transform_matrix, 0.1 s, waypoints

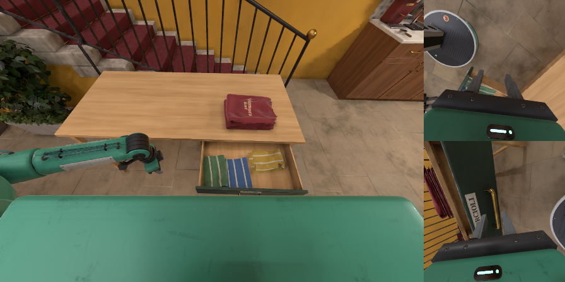R 244 -226 751, 81 -3 -58, -58 -2 -81, 33. L 380 250 985, 7 0 -100, 93 37 6, 50. Base. Head 0 57. Camera 123 1 1608, 54 0 -84, 0 -100 0
right matrix: -0.012 -0.582 0.813 0.244 -0.999 -0.017 -0.028 -0.226 0.030 -0.813 -0.581 0.751; gripper: 0.033
left matrix: -0.373 0.926 0.066 0.380 0.927 0.374 -0.004 0.250 -0.028 0.060 -0.998 0.985; gripper: 0.050
base: 0.000 0.000 0.000
head: 0.002 1.001

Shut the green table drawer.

right matrix: -0.012 -0.583 0.812 0.264 -0.999 -0.017 -0.027 -0.226 0.030 -0.812 -0.583 0.736
left matrix: -0.362 0.930 0.068 0.381 0.932 0.363 -0.003 0.251 -0.027 0.062 -0.998 0.985
base: 0.000 -0.001 0.000
head: 0.006 0.984
